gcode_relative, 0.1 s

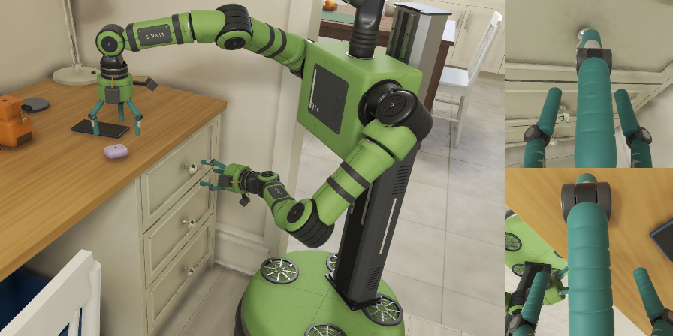R 606 -195 829, -1 0 -100, 70 -72 0, 102. L 344 -247 634, 49 -85 -22, -53 -49 69, 64. Camera 746 907 1347, -38 -79 -49, -92 39 8

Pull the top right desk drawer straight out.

T1 G91 G1 X-0.4 Y0.3 Z0.0 A0.0 B0.0 C0.0 S102.0
